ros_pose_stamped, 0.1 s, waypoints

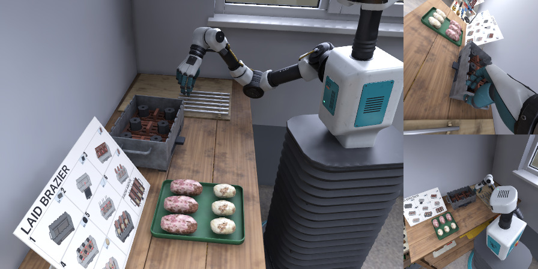R 535 -295 974, 14 1 -99, 50 86 8, 22, tips 15 28 125, 24 65 126, 6 66 125, -10 40 66, -21 39 59. Base. Camera 638 867 1561, -12 -82 -57, -99 12 3
pose: {position: {x: 0.5348, y: -0.2950, z: 0.9744}, orientation: {x: 0.260, y: 0.963, z: 0.024, w: 0.066}}
gripper: {position: 0.0224}
thumb: {thumb_x: 0.0149, thumb_y: 0.0282, thumb_z: 0.1248}
index: {index_x: 0.0241, index_y: 0.0652, index_z: 0.1256}
middle: {middle_x: 0.0060, middle_y: 0.0659, middle_z: 0.1253}
ring: {ring_x: -0.0096, ring_y: 0.0401, ring_z: 0.0660}
little: {little_x: -0.0215, little_y: 0.0391, little_z: 0.0593}
base: {forward: 0.0000, left: 0.0000, turn_left: 0.000}

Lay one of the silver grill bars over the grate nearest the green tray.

pose: {position: {x: 0.4927, y: -0.3429, z: 0.9234}, orientation: {x: 0.171, y: 0.983, z: 0.006, w: 0.066}}
gripper: {position: 0.0212}
thumb: {thumb_x: 0.0150, thumb_y: 0.0282, thumb_z: 0.1248}
index: {index_x: 0.0236, index_y: 0.0645, index_z: 0.1251}
middle: {middle_x: 0.0060, middle_y: 0.0663, middle_z: 0.1253}
ring: {ring_x: -0.0097, ring_y: 0.0403, ring_z: 0.0663}
little: {little_x: -0.0213, little_y: 0.0391, little_z: 0.0593}
base: {forward: -0.0001, left: -0.0002, turn_left: 0.000}
